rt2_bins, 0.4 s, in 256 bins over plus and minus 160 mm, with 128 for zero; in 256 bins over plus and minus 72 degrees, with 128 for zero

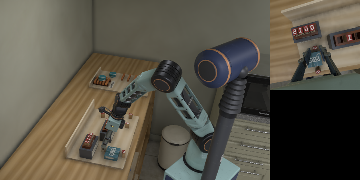R 469 178 80, 23 16 -96, 57 -82 0, 38. Camera -361 907 1091, 57 -63 -53, -71 -70 7

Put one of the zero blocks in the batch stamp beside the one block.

0 128 128 125 128 128 128 185
